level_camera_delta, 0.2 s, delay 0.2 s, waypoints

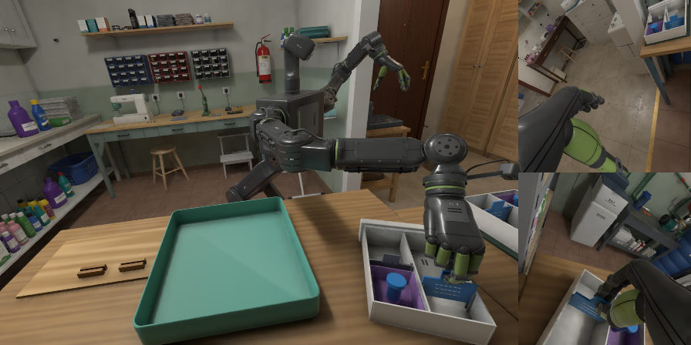R 320 375 318, 0 100 -7, -30 -7 -95, 0, tips 15 39 124, 23 53 126, 6 53 125, -10 43 56, -22 41 51. L 564 153 1116, 0 100 0, -75 0 66, 96, tips 15 12 123, 21 -106 124, 4 -106 125, -13 -107 122, -28 -104 102. Base. Camera 465, -3 42 91, 100 8 0

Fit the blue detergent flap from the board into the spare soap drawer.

R500513499500500500500t502515493i498492497m499492496r500500500l501499501 L501500499 B500500500
